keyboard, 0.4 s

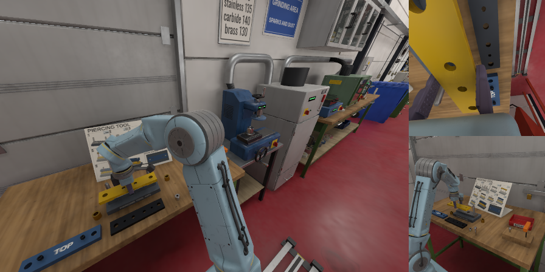R -293 447 375, 0 100 0, 56 0 -83, 54. Base. Camera 585, 0 48 88, 100 0 0

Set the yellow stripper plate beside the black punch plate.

> d24 f73 s37 e1 x10
